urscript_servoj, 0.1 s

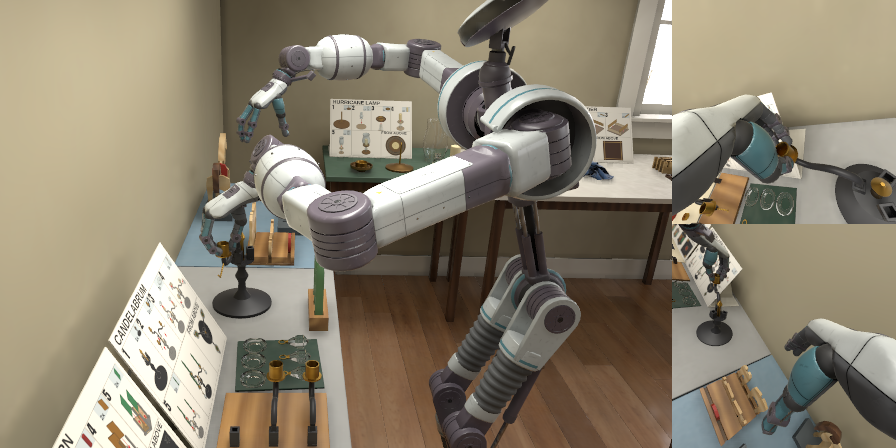R joints -14 98 32 105 107 -54 -16, 623 -489 1171, -1 0 -100, 85 53 0, 119, tips 21 -14 152, 30 130 154, 6 130 154. L joints 92 30 -84 108 40 -99 102, 711 20 1018, 3 -4 -100, -89 -46 -1, 18, tips 21 -38 152, 34 -76 154, 9 -76 154. Torso joints 524. Base. Camera 564 1438 1653, -8 -92 -37, -100 7 4
servoj([-0.2489, 1.7132, 0.5623, 1.8348, 1.8677, -0.9377, -0.2797]) # right
rq_move(0) # right
set_thumb([0.021, -0.014, 0.152]) # right
set_index([0.030, 0.130, 0.154]) # right
set_middle([0.006, 0.130, 0.154]) # right
servoj([1.6011, 0.5166, -1.4729, 1.8821, 0.6944, -1.7204, 1.7839]) # left
rq_move(216) # left
set_thumb([0.021, -0.038, 0.152]) # left
set_index([0.034, -0.076, 0.154]) # left
set_middle([0.009, -0.076, 0.154]) # left
set_torso([0.524])
set_base([0.000, 0.000, 0.0000])

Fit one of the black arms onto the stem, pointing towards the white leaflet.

servoj([-0.2504, 1.7133, 0.5619, 1.8328, 1.8696, -0.9370, -0.2825]) # right
set_middle([0.006, 0.130, 0.155]) # right
servoj([1.5948, 0.5145, -1.4750, 1.8794, 0.6866, -1.7155, 1.7876]) # left
rq_move(249) # left
set_thumb([0.027, -0.064, 0.143]) # left
set_index([0.031, -0.061, 0.148]) # left
set_middle([0.008, -0.064, 0.149]) # left
set_base([0.000, 0.000, 0.0002])
